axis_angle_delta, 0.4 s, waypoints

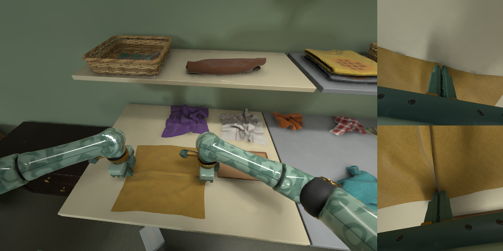R 408 -27 833, 0 1 -100, 100 4 0, 2. L 394 279 833, 0 -1 -100, 100 4 0, 2. Base. Head 6 46. Camera 134 8 1409, 69 7 -72, 10 -99 0

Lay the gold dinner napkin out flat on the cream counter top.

right position: -0.1 0.0 1.5; rotation: -0.70 0.21 -0.69 0.3; gripper: 0.3
left position: 0.0 0.0 1.5; rotation: 0.83 0.55 -0.07 0.1; gripper: 0.3
base: 0.0 0.0 0.0
